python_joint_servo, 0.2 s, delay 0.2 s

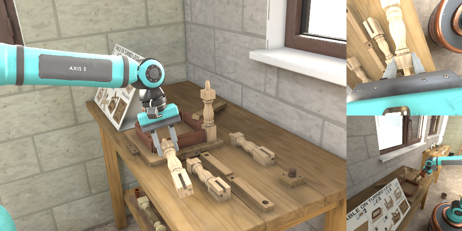R joints -15 -16 121 -14 70 -68, 503 71 110, 15 -19 -97, -99 2 -16, 37. Base. Camera 333 -767 570, 21 90 -39, 97 -25 -7
arm.servo_j([-0.270, -0.278, 2.107, -0.240, 1.222, -1.191])
arm.gripper.move(0.037)
base.move(0.000, 0.000, 0.000)

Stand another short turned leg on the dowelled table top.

arm.servo_j([-0.293, -0.310, 1.991, -0.092, 1.171, -0.970])
arm.gripper.move(0.026)
